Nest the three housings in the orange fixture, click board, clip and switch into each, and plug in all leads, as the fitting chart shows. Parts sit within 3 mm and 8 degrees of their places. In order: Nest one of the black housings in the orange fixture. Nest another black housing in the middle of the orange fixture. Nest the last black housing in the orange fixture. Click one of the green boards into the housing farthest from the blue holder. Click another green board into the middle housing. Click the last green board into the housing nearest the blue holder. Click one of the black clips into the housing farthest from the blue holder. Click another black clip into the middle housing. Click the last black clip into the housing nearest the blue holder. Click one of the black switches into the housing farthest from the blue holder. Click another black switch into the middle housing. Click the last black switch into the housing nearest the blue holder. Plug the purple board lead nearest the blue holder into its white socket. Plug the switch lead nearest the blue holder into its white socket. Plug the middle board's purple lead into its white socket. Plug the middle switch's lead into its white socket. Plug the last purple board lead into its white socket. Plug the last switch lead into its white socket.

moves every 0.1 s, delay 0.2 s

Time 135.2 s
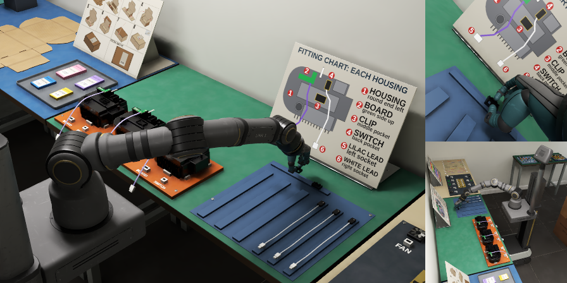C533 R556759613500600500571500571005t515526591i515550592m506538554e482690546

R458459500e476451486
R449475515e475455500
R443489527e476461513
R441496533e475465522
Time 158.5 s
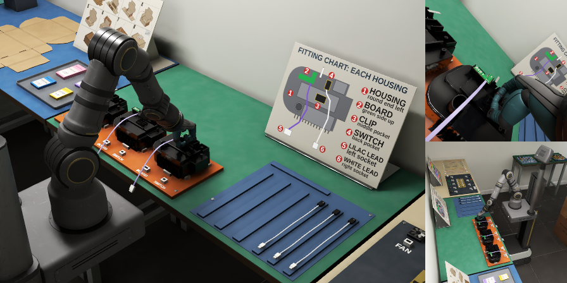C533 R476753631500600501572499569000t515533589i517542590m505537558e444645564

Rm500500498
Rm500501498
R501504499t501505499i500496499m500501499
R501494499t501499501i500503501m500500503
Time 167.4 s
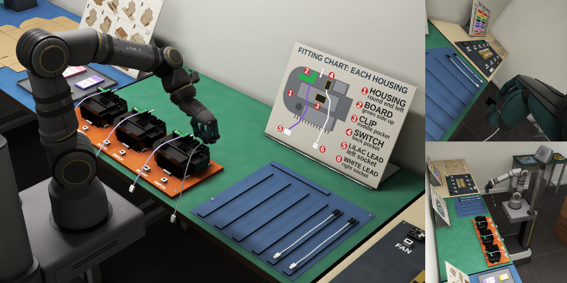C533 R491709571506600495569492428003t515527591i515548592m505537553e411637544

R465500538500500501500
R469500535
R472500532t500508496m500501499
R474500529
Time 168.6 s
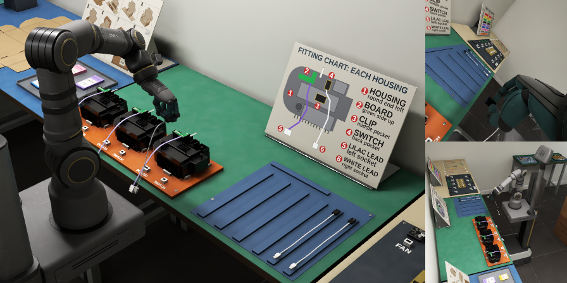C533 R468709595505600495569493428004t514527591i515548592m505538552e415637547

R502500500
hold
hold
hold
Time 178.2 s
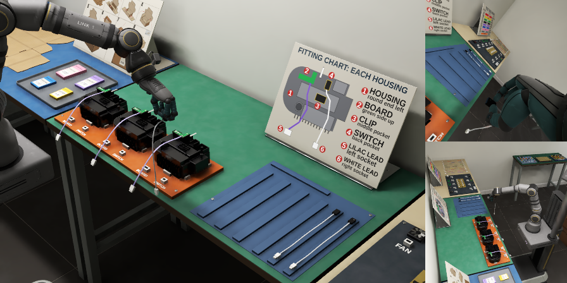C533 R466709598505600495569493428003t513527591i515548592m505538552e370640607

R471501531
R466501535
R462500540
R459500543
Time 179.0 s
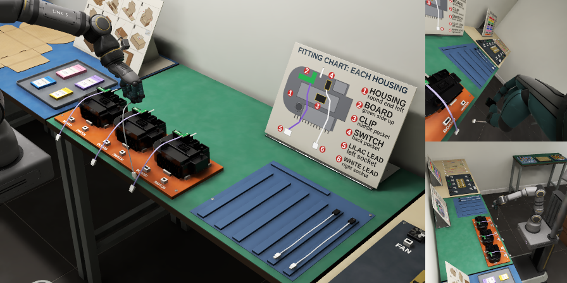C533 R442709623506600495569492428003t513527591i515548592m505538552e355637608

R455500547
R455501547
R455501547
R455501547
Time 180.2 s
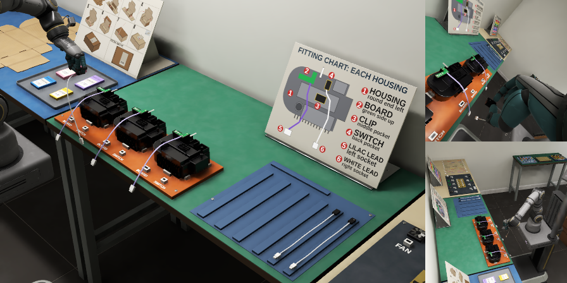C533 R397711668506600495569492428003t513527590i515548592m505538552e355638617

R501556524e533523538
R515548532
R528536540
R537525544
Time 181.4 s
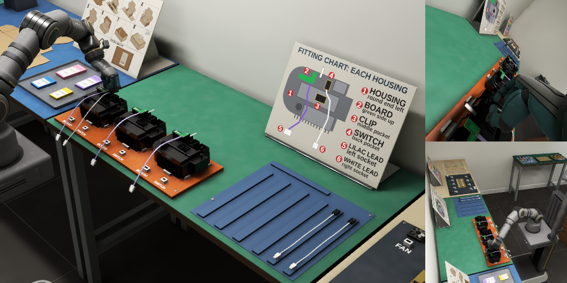C533 R414748705504600494569493428003t513527590i515548592m505538552e378670653

R500500499
hold
hold
hold
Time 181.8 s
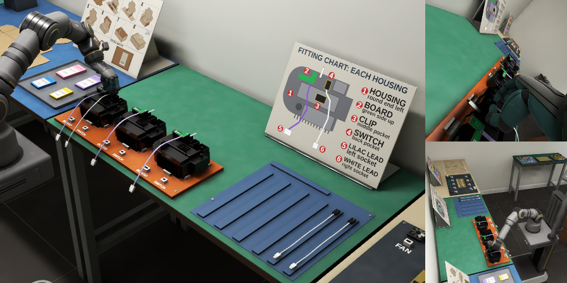C533 R413749705505600495569493428003t514527591i515548592m505538552e378672654

hold
R501499499
hold
R500499499
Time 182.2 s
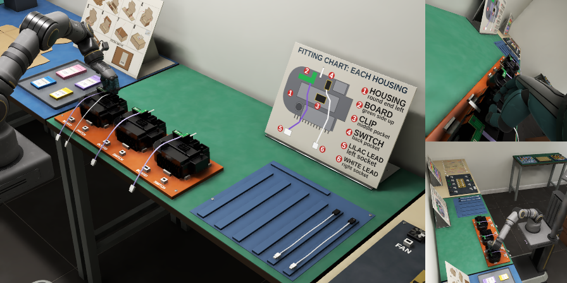C533 R413749705505600495569493428003t514527591i515548592m505538552e378672654

hold
hold
hold
hold
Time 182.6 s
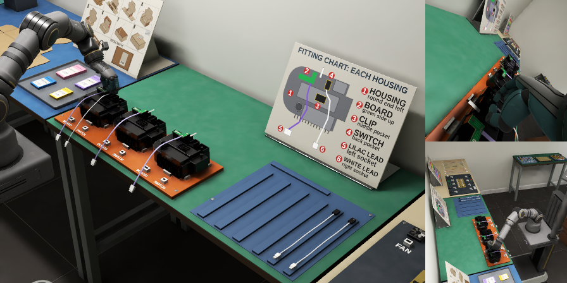C533 R413749705505600495569493428003t514527591i515548592m505538552e378671654

R501501499504500498500
R502503499507500497500e503492492
R502504498507500497500
R501504499
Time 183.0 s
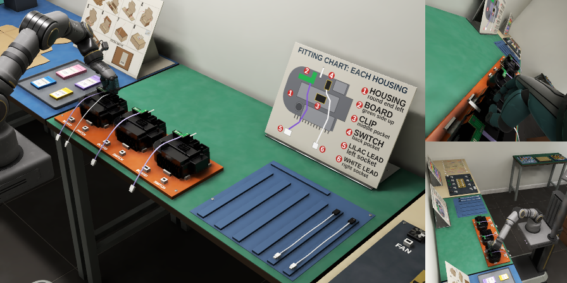C533 R413749705505600496569494428003t514527591i515548592m505538552e378671654

R500504500
R501504500
R501503499
R501503499
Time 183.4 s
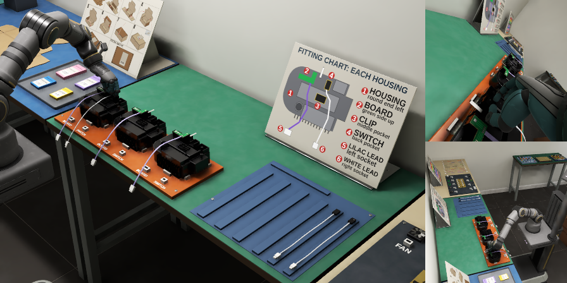C533 R414751705508600502569496427003t514527591i515548592m505538552e379669652

hold
R501503499
R500503500
hold
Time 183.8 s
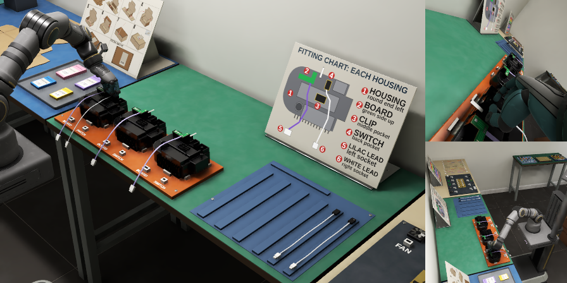C533 R414751705508600502569496427003t514527590i515548592m505538552e379670652

hold
hold
hold
Ri502491495
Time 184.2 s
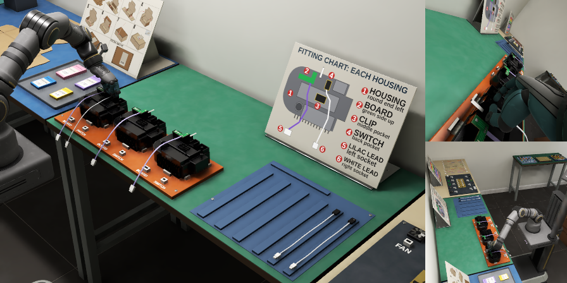C533 R414752705508600502568496427003t514527590i515549593m505538552e379670652

R501501499
R501498499
R500495500
hold
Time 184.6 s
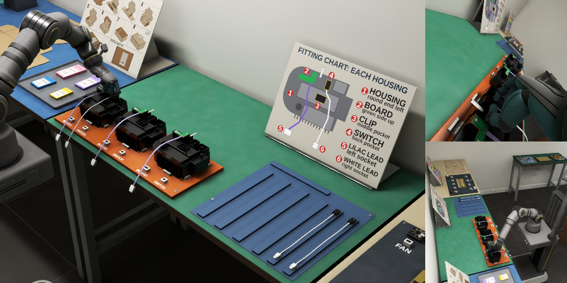C533 R414752705508600502568496427003t514528590i516549593m505538552e379670652

R499497501
R500501500
R500503500
R501503499
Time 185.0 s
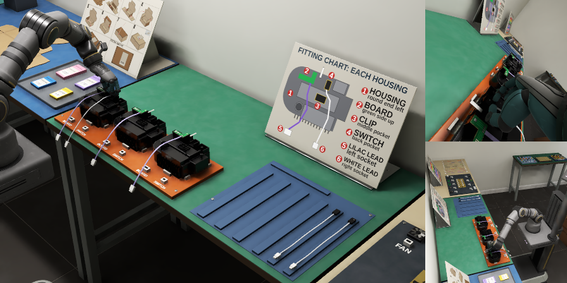C533 R413750705508600502569496427003t514527591i516547592m505538552e379669652

R501503499
R501503499
R500504500
hold
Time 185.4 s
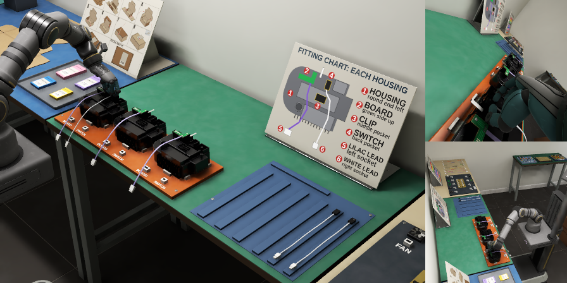C533 R413751705508600502569496427003t514527590i516547592m505538552e379670652

hold
hold
hold
hold
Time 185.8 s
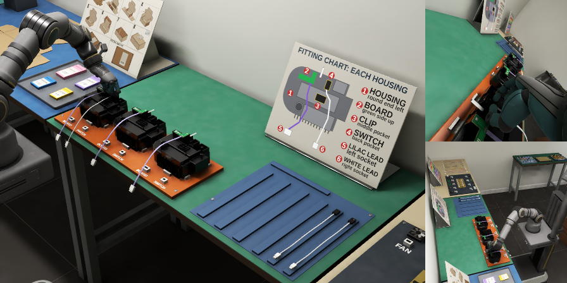C533 R413751705508600502568496427003t514527590i516548592m505538552e379670653

R500501500
R501499499
R501496499t502506498i501492495
R502496498
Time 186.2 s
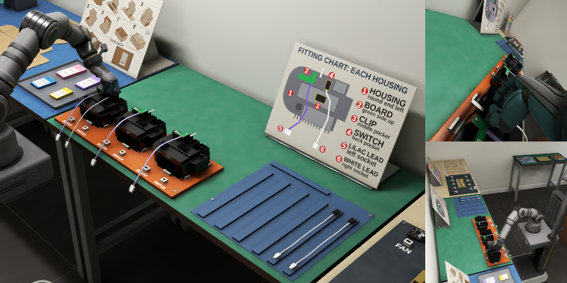C533 R413751705508600502568496427003t514527590i516548592m505538552e379670653

hold
R502500498
R501502499
R501503499
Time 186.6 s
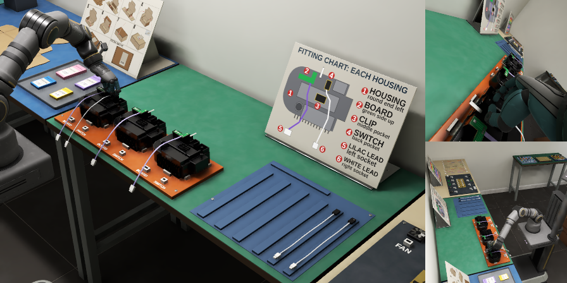C533 R414750705508600502569496427004t515526591i516547592m505538552e379669652

R500504499
hold
R500504500
hold
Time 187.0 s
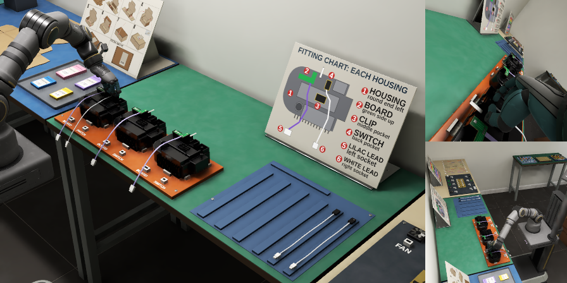C533 R414751705508600502569496427004t515526591i516547592m505538552e379669652

hold
hold
hold
hold
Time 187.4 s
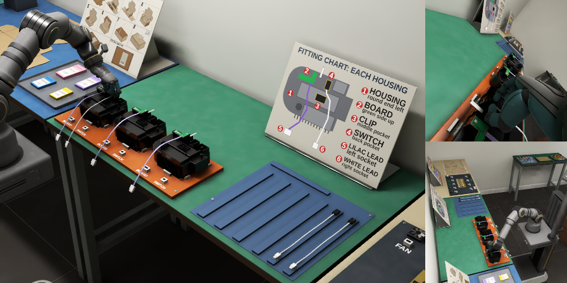C533 R414752705508600502568496427004t515527590i516548592m505538552e379670652

hold
R501500500
hold
hold
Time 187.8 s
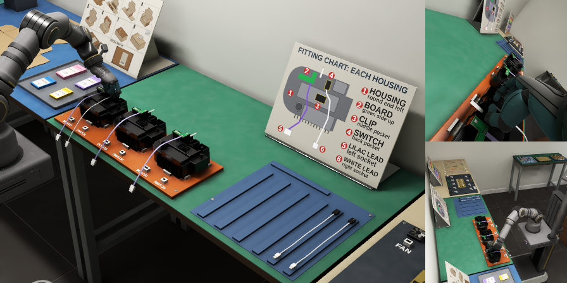C533 R414752705508600503568496427004t515527590i516548592m505538552e379670652

hold
hold
hold
hold
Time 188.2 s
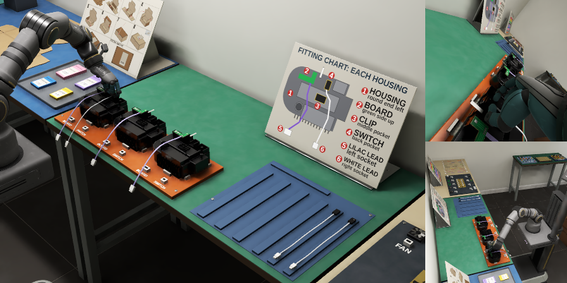C533 R414752705508600502569496427004t515527590i516548592m505538552e379670652

hold
Ri500493496
Rt500503499i500497498
Rt500499500i501500500
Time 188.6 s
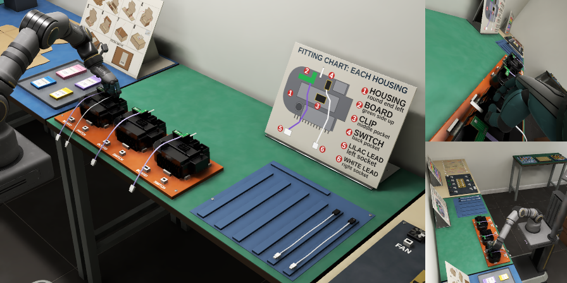C533 R414752705508600502569496427004t515527590i516548592m505538552e379670652

Ri500501500
Rt500498500i500502500
Rt500497500i500503500
Rt500498500i500505500m500499503
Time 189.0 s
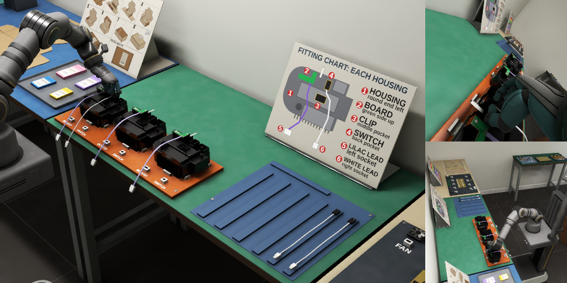C533 R414752705508600502569496427005t515526590i516548592m505538552e379670652

Rt500500501m500499505
R501499499t500501500i499502500
R500497499
R500494499500499500500m500499503
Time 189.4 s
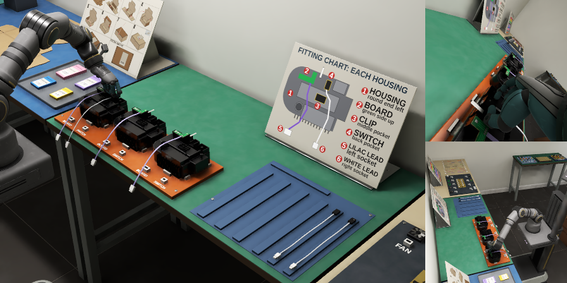C533 R414752705508600502569496427008t515524591i516553592m505537556e379670652

R500494500499495500500m500499504
R500496500499490500500
R500498500499485500500m500500503
R500499499499482501500
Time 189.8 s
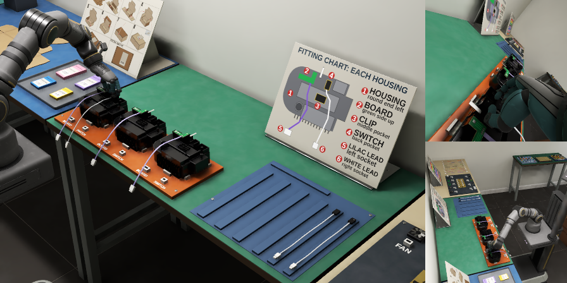C533 R414750705508600502571496430007t515525590i515553592m505536560e378669652

R501499499498481501500
R501500499498480501500t500501501i500498500
R501499500498480501500t499505501i500495500
R500500500498479501500i500495500
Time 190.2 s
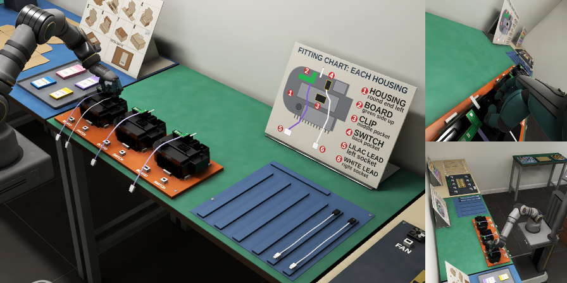C533 R414750705507600502585495447007t515525590i515553592m505536562e378665649

R500499500498480501500t500503500i501495500
R500499500498480501500t501503500i501495500
R501499500499480501500i501495499
R501499500499480501500t500503499i500495499e503491488
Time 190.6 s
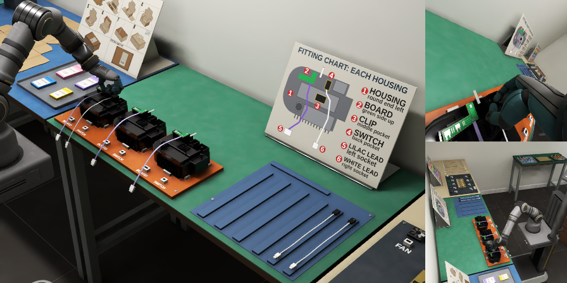C533 R414750705506600501595495470000t514529591i516548592m505536562e377661646

R501500499499483501500t500504499
R501500499499488501500t500504500
R501500500499493500500t500504500i500499500
R501499500500497500500t500500499
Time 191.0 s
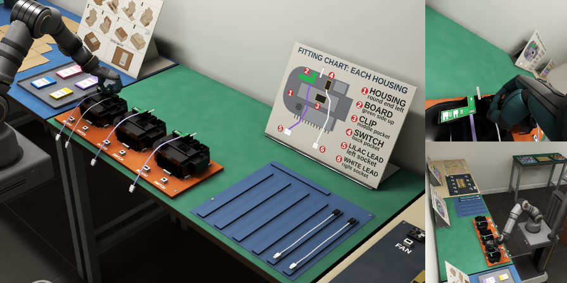C533 R414750705504600500600496493000t515533591i516543592m505536562e378657642

Rt500502498i501497498m500500498
hold
Rm500500497
hold
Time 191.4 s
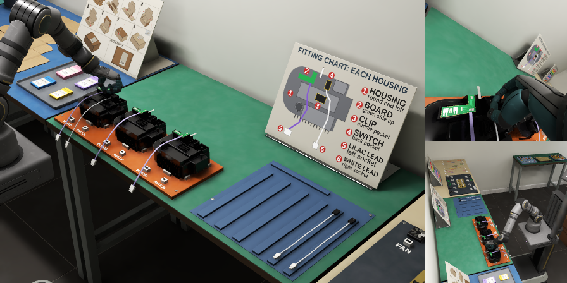C533 R414750705504600500600496497000t515533590i516543591m505536561e378657641

Rm500500498
Rm500500498
R501502499
R502505498
R502508498
R501510498
R501510499
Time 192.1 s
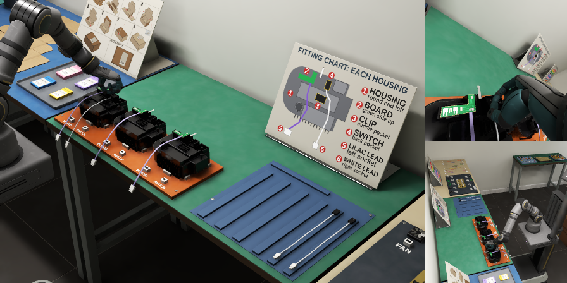C533 R414751705504600500600496497000t515533590i517542591m505536557e378657641

R500510499
Rt501504499i500496498
R500509499t501506498i501494497m500501499
Rm500500498
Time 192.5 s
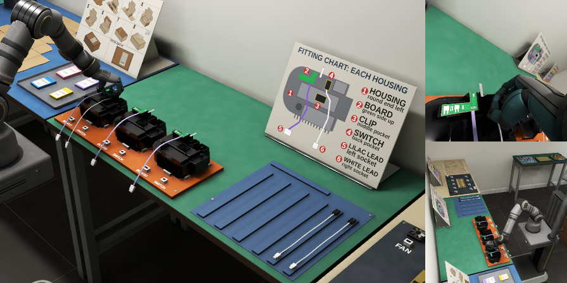C533 R414753705505600500600495497000t514534589i517543591m505536557e378658642

Rm500500497
hold
hold
R501500500m500501499
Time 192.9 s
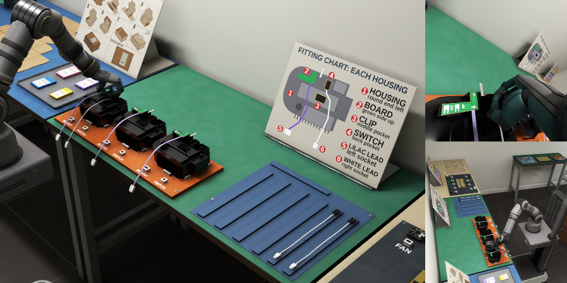C533 R414753705505600501600495497000t515534589i517543590m506537555e378658642

R501490500t500504499i499495498m500501500
R501472500t500497501i499503501m500500504
R501456499t500490502i498513501m500501506
R500456499t500489501i498514501m500499507
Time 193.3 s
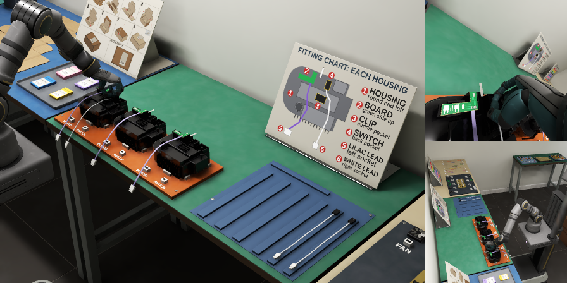C533 R414752705504600500600496497000t514534590i517542591m505537554e378657642

R500467499
R500482500m500499503
hold
hold
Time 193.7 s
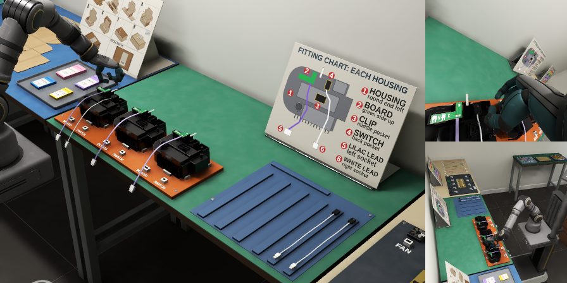C533 R414738705504600500600496497009t514524591i514555592m506536561e375651636

hold
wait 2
B500498500
B502491500
B503480500
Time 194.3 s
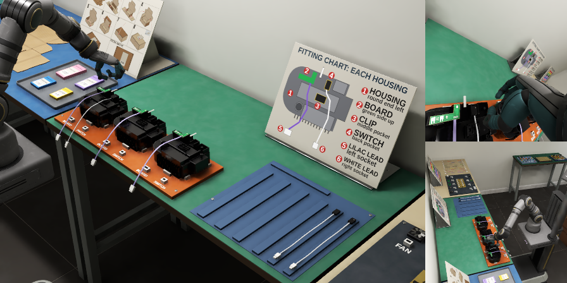C533 R414736705504600500600496497011t514523591i514557592m506536562e374651636

B505469500
B507459500
B509450499
B510443499
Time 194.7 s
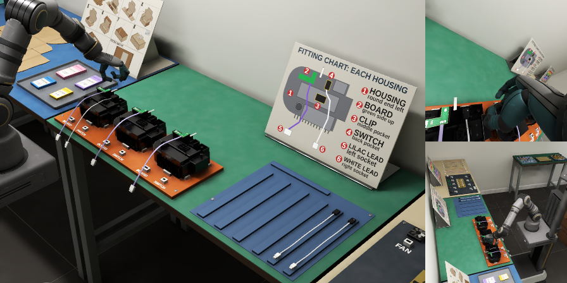C533 R420736700504600500600496497011t514522591i514557592m506536562e380651631

B510437500
B511432500
B512429499
B512429499
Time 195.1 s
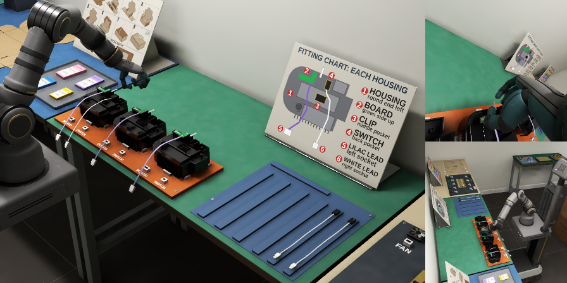C533 R438736687504600500600496497011t514522591i514557592m506536562e398651618

B512430500
B511432500
B510436499
B509442499
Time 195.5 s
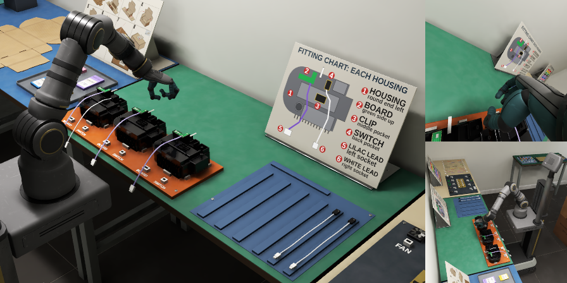C533 R462736669504600500600496497011t514522591i514557592m506536562e422651600

R500499500 B509450500
B507459500
B505468500
B504479500
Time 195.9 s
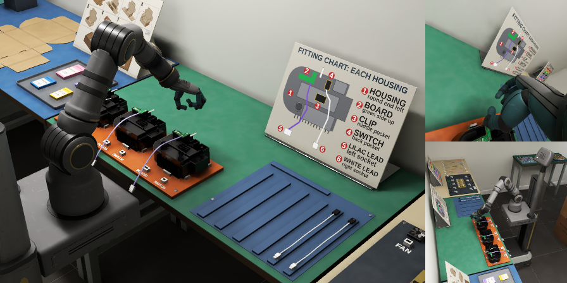C533 R482736654504600500600496497011t514522591i514557592m506536562e441651586

B502490500
hold
hold
hold
